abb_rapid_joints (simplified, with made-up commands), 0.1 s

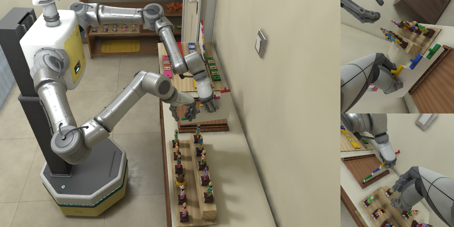R joints 44 72 -25 118 75 -75 23, 630 -339 235, 0 0 -100, 90 44 0, 28, tips 15 29 134, 25 72 135, 6 73 135, -11 73 131. L joints 94 19 -93 72 78 -30 -12, 769 -171 134, 48 4 -88, -5 100 1, 5, tips 16 -38 134, 25 -60 136, 6 -59 135, -11 -57 131. Torso joints 670. Base. Camera 605 -1190 1045, -2 73 -68, 100 4 1
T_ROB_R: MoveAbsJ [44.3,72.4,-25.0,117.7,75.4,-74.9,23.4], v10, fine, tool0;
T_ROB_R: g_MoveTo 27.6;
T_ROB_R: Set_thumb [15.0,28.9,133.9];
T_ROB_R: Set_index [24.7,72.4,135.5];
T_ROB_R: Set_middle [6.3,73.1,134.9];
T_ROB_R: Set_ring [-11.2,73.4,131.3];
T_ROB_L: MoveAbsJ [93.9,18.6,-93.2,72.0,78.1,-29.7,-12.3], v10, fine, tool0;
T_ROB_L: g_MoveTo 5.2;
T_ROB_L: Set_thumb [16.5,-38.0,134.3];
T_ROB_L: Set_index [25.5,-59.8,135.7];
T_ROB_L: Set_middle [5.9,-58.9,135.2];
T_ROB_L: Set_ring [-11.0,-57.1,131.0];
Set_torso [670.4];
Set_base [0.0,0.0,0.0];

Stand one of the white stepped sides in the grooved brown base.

T_ROB_R: MoveAbsJ [44.2,72.4,-24.9,117.8,75.4,-74.9,23.5], v10, fine, tool0;
T_ROB_R: g_MoveTo 28.1;
T_ROB_R: Set_thumb [15.1,28.6,133.6];
T_ROB_R: Set_index [24.7,73.1,135.2];
T_ROB_R: Set_middle [6.8,72.9,135.0];
T_ROB_R: Set_ring [-11.2,73.6,131.3];
T_ROB_L: MoveAbsJ [92.6,17.8,-93.2,71.1,77.6,-28.4,-13.7], v150, fine, tool0;
T_ROB_L: g_MoveTo 0.0;
T_ROB_L: Set_thumb [17.0,-56.0,128.3];
T_ROB_L: Set_index [23.5,-49.9,131.8];
T_ROB_L: Set_middle [6.5,-55.1,133.1];
T_ROB_L: Set_ring [-11.1,-54.1,130.0];
